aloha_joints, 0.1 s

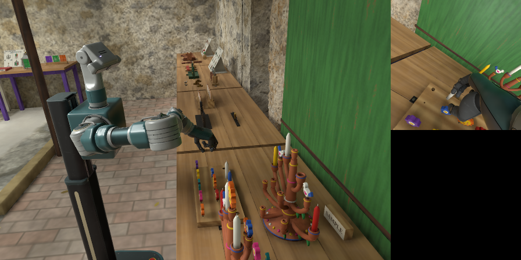R joints 105 27 -104 126 -131 76 -77, 479 60 172, 14 11 -98, 98 12 16, 22, tips 15 28 124, 24 66 125, 6 66 125, -10 40 66, -22 39 59. Torso joints 664. Base. Camera 525 -1064 759, -8 91 -40, 100 6 -6
[1.834, 0.463, -1.822, 2.192, -2.287, 1.323, -1.345, 0.23, 0.015, 0.028, 0.124, 0.024, 0.066, 0.125, 0.006, 0.066, 0.125, -0.010, 0.040, 0.066, -0.022, 0.039, 0.059, 0.664, 0.000, 0.000, 0.000]

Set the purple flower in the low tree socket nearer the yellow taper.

[1.743, 0.410, -1.839, 2.285, -2.439, 1.378, -1.161, 0.23, 0.016, 0.028, 0.124, 0.024, 0.066, 0.125, 0.006, 0.066, 0.125, -0.010, 0.040, 0.066, -0.022, 0.039, 0.059, 0.664, 0.000, 0.000, 0.000]
